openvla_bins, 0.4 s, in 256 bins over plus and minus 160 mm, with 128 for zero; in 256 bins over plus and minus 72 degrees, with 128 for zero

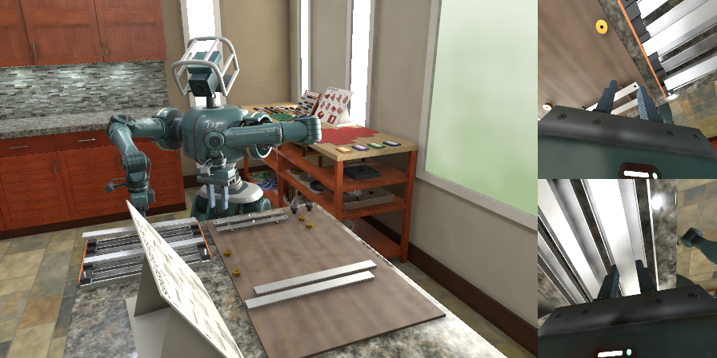R -397 148 1259, 1 95 32, -32 -30 90, 29. L -157 79 1243, 3 95 33, -90 -12 43, 36. Base. Camera 1524, -3 -94 -33

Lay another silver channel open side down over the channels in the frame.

129 132 129 128 128 128 0 132 126 129 128 127 128 84 128 128 128
